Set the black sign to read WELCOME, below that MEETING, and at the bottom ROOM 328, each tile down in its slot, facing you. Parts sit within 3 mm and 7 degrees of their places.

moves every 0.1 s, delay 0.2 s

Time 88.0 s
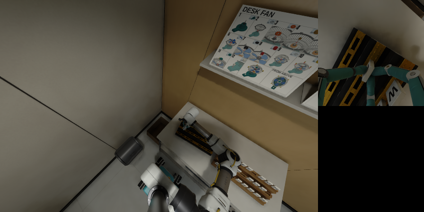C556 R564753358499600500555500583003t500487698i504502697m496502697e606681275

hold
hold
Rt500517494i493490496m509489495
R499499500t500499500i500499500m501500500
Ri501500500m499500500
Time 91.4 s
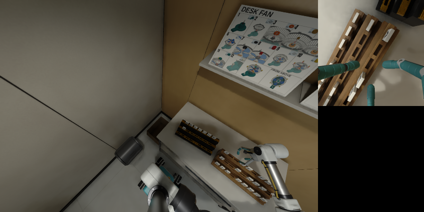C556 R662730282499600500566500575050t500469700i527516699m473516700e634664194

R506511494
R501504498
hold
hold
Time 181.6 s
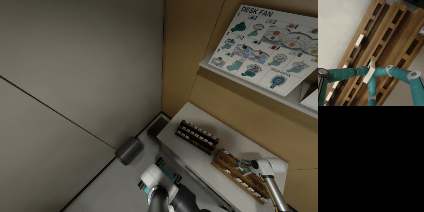C556 R658743268500600500567500574003t500489698i504505697m497505697e630665180

R440501547500497500500e508507540
R438504547500497500500i477476485
R438506547500497501500
R438507547500497501500t500530487i478476485m522475485
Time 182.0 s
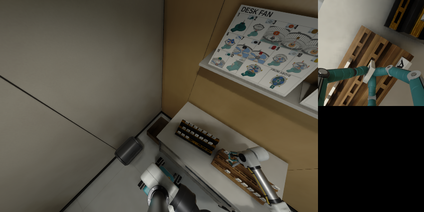C556 R638741285500600500564500577003t500489698i504504697m497504697e634667196

R439507547500497500500
R439507547501497500500m521474485
R439507548501497500500e493512556
R440508547501497500500i479476486m520474485
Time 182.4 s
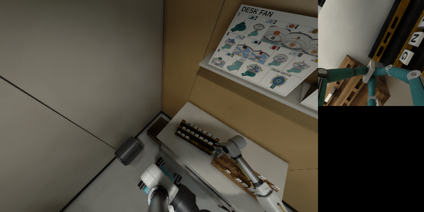C556 R619743300500600500562500579003t500488698i505504697m497504697e634672210

R440511547500497500500
R442514545500497500500
R447519540
R456522534501498500500i481476486m519474485
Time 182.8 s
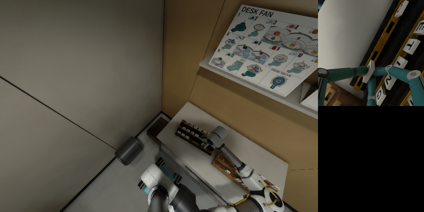C556 R598747317500600500559500581002t500488698i505504697m496504697e631677232

R470523522
R483521512m518473486
R493514504
Rt500531486i482476487m517473486
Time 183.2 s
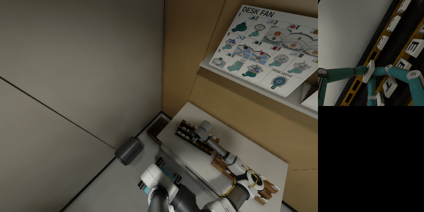C556 R582755330500600500556500583003t500488698i505503697m496504697e624683248

hold
hold
Rt500532486i483476488m516473487
R498501501
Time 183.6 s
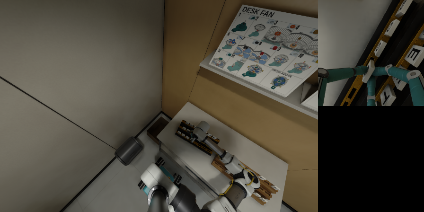C556 R580759331500600500556500583002t500487698i505503697m496503697e623686249

R498503502499500501500
R498505502i484476488m516473487
R499505501
R499505500i485475488
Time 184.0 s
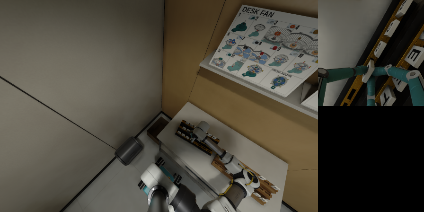C556 R580760331499600500556501583003t500487698i505503697m496503697e622686250

R499505500
R498505500e501499499
R498505500
R498504500m515474487
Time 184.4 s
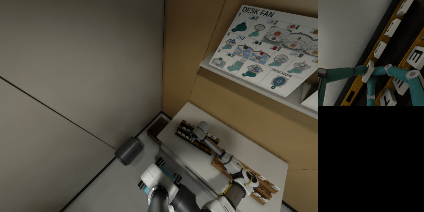C556 R580762332499600500556501583003t500487698i505502697m496502697e622687250

R499504500
R499505500
R499505500
hold
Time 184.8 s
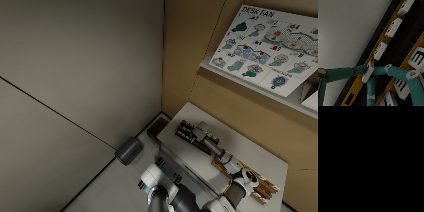C556 R580764332499600500556501583003t500487698i505502697m496502697e622687250

hold
hold
Rt500517494i491489495m509489495
Rt500499500i500500501m500500501
R499498500i501500500m499500500
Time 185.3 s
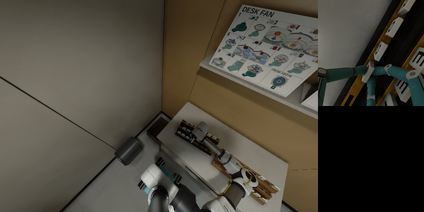C556 R580765332499600500556501583003t500487698i505502697m496502697e622688250

Rt500499500i501500500m499500500
Rt500499500i502500499m498500499
R498496500t500498500i502501500m497501500
R498486499t500491500i513507500m486507500
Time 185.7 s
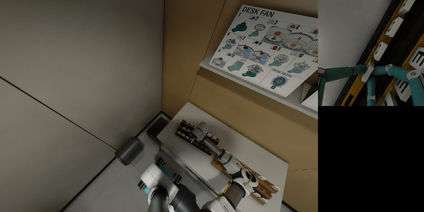C556 R580765332499600500556501583007t500484698i506504698m495504698e622687250

R499474498t500484501i518510502m481510502
R505464493t500485501i517510502m483510502
R513460486500501499500t500493500m490506501
R527464472t500500501
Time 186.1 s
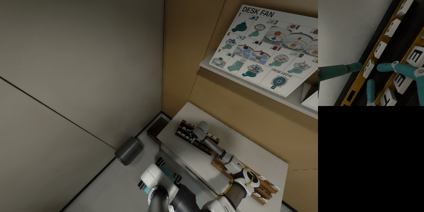C556 R580759331499600500556501583038t500471699i520511699m480512699e622686250

R539471460500502499500t500502500
R549480450500502500500e524483438
R552488446500502500500e521484431
R554494444500502500500e515486430
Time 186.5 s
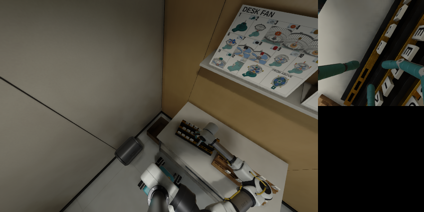C556 R594747318500600501558500581049t500469700i526515700m473516699e631678234

R554498444499502500500e510488429
R554500445499503500500e505487430
R553501445
R553500445499503499500
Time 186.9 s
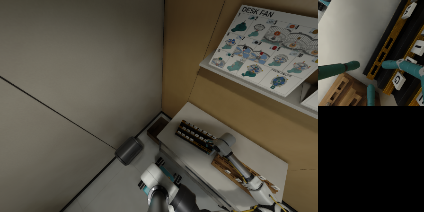C556 R611745301500600501560500580049t500469699i526515700m473516699e634674215

R554500444
R554500444500503499500
R554501444
R554501445500503500500
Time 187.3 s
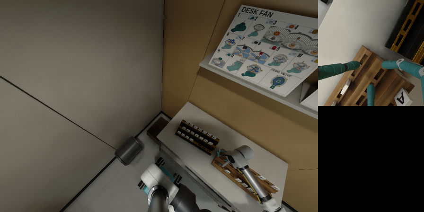C556 R633746278500600500563500578049t500469699i526515700m473516699e632668186

R554501445
R554503445499503500500
R553506446
R548511451500502499500
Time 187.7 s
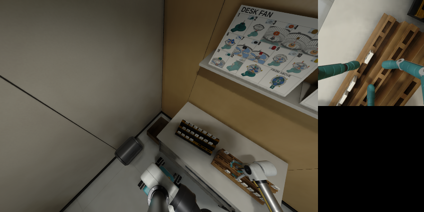C556 R650747261499600501565500576049t500469699i526515700m473516699e628665174

R541515457500502499500
R529518470
R517518482
R506512493
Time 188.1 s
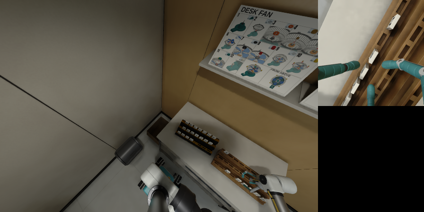C556 R667752244499600501567500574049t500469699i526515700m473516699e624662165

hold
hold
R498499500
hold
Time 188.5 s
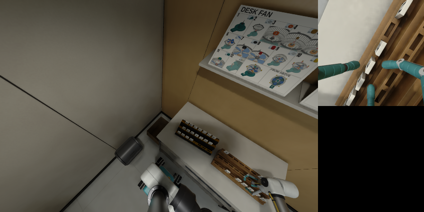C556 R671756241500600500567500574049t500469699i526515700m473516699e623662164

R498500500t500503500i497499500m502499500
R498506501t500508500i493496500m507496500
R497514501t500512500i490494500m510494500
R497519501t500512500i490494500m510494500e502503504
R498519500t500512500i490494500m510494500e502502504
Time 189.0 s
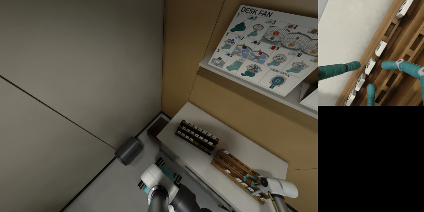C556 R671757241500600500567500574043t500472699i524514700m475514699e623663164

R499513500t500510500i491495500m510494500
R499508500t500507498i491495497m509495498
Rt500517493i479487490m520488491
Rt500527487i468480482m530481483
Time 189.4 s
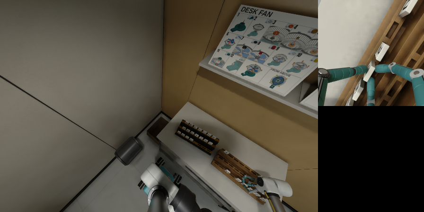C556 R670764241500600500567500574014t500487700i512507700m488507699e624663166

Rt500529487i470479483m529480483
Rt500530486i472478483m527479483
Rt500529487i473477483m527478483
R498497500i474476483m526477483
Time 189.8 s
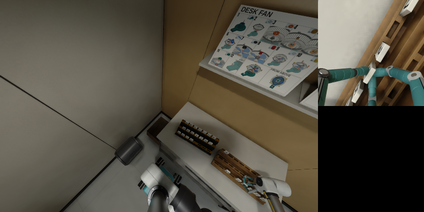C556 R670765241500600500567500574003t500490698i504506697m495506697e624664166

R498489500
R498478500
R496463502i475475483m525476483
R492454507
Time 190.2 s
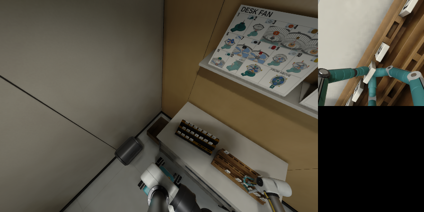C556 R670762241500600500567500574003t500490698i504506697m496506697e624663165

R482454519500499500500
R470461531500498500500i476474484m524476484
R459473543
R451483551500497500500
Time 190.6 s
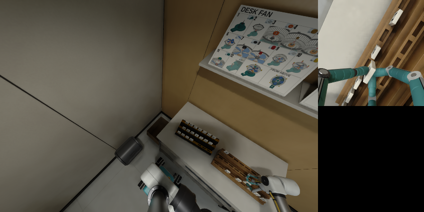C556 R667748245500600501567499575003t500490698i504506697m495505697e623661164

R447493556e515509535
R446499558500497501500i477474484m523476484
R446502557500497501500
R446505557500497500500i478474485m522476485
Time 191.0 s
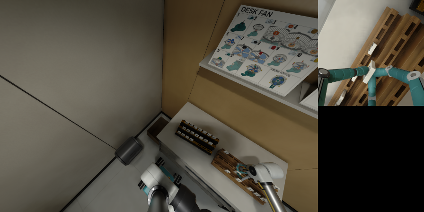C556 R650743263501600500564499577003t500489698i504505697m495505697e627663172

R446505556500497500500
R446506557500497500500i480474485e509515555
R446506556500497501500
R446507556501497500500i481474486m521476486
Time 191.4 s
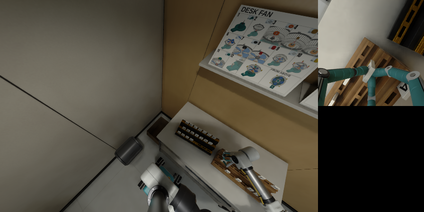C556 R631745284500600500561500579002t500489698i503504697m495504697e633669190

R446509556501497500500
R447512554501497500500i482473486m520476486
R453517550e490516556
R460521542501498500500
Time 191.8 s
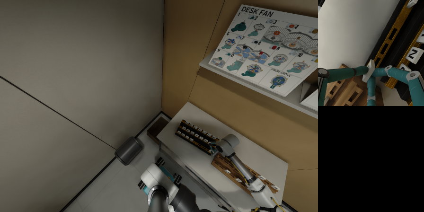C556 R612748304500600500558500581002t500488698i503504697m495504697e634674212

R473522528i484473486m519476486
R484521514
R494514505
Rt500532486i485473487m518476487
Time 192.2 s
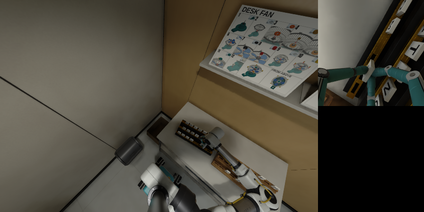C556 R600756318500600500556500583002t500488698i503503697m495503697e631681230

R499500500
Ri486473487m517476487
hold
hold
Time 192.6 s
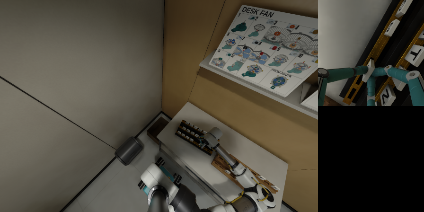C556 R599759319500600501556499583002t500488698i503503697m496503697e630683232

R498501501499499500500i486473488m516475488
R498503502498498499500
R498505502
R498505501
R498505500500499500500t500533485i487474488m515475487
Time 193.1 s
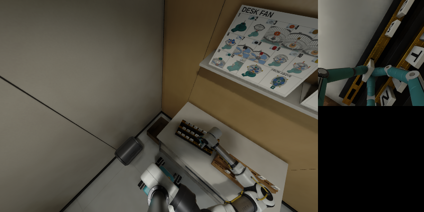C556 R599760319500600499555500583002t500487698i503503697m495503697e629683233

R498505500
R499505500
R498505500
R498505500
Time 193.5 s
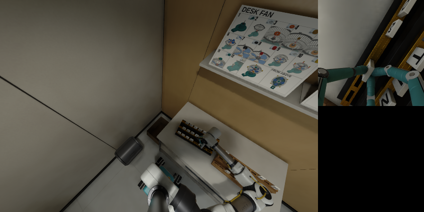C556 R599762319500600499554500584002t500487698i503503697m495503697e629684233

R498505500
hold
hold
hold
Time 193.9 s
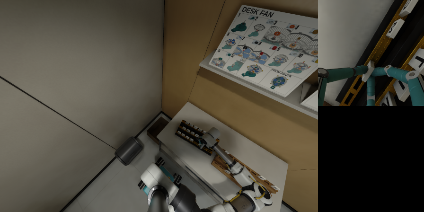C556 R599764319500600499554501584002t500487698i503503697m495503697e628685233

Rt500526490i487487493m515486492
R499498500t500509497i497493498m504493498
Rt500499500i501500500m499500500
Rt500498500i501500500m499500500
Rt500498500i502500500m498500500
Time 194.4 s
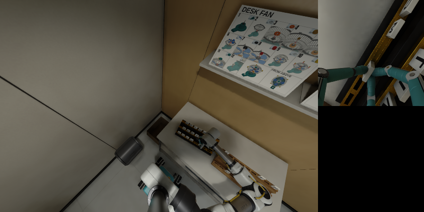C556 R599764319500600499554501584004t500487698i504503697m495503697e629685233

R499496500t500499500i502500500m498500500
R498487500t500495500i507503500m493503500
R499476499t500487500i517509501m485508501
R504467494t500483501i519511502m482511502
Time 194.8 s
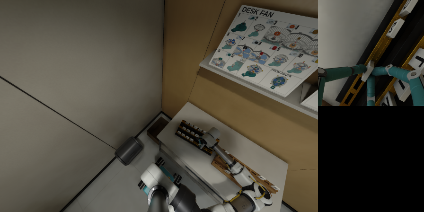C556 R599763319500600499554501584011t500483699i507505697m492505697e629685233

R511465485500501500500t500489501
R524468472500502500500t500497501i507504501
R535475459501503500500e514479449
R544483449500503501500m499501500
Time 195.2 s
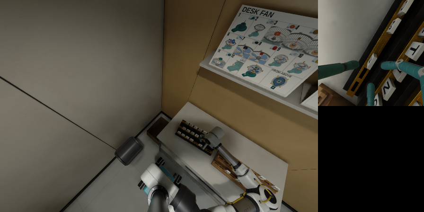C556 R602753316500600500555500584048t500467700i525515699m475515699e631681231

R548489445500504501500i501500500
R549494444500504500500
R548497445500504500500m499500500
R548498445500503500500
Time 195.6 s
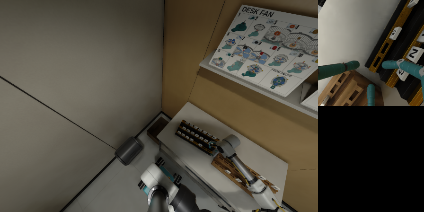C556 R618747298500600500558500581049t500468700i527515699m473516699e635674211

R549499444499503500500
R549500444499504499500
R549501444499504499500e488483452
R548503445500504499500
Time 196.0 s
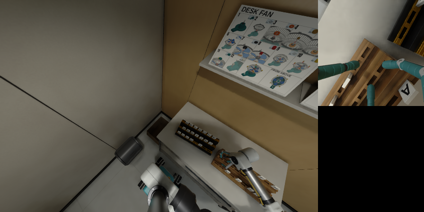C556 R635747278499600501562500579050t500468700i527515699m473516699e632669189

R547506446500503500500
R543511451500503500500
R537514458
R525517471499502499500
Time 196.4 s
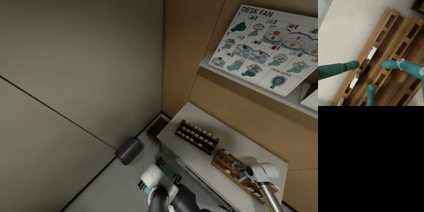C556 R653749259499600501565500576050t500468700i527515699m473516699e628664172

R514517483
R505511492
R500505498
hold
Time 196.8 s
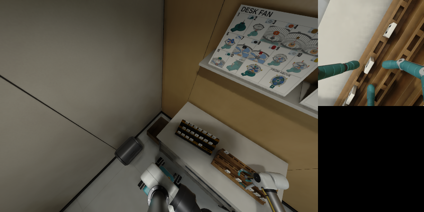C556 R662755249500600500567500574050t500468700i527515699m473516699e625663167

hold
hold
hold
hold
hold
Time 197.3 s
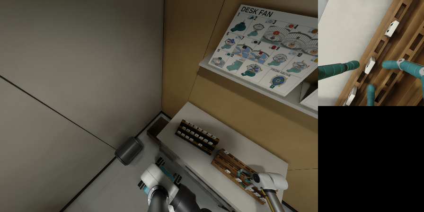C556 R662756248500600500567500574050t500468700i527515699m473516699e624663167

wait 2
R497506500t500506500i495497500m505497500
R497514500t500512500i490495500m510495500
R497519500t500513500i490494500m510494500
R498518500t500513500i490494500m510494500
R499513500t500511500i490494500m510494500
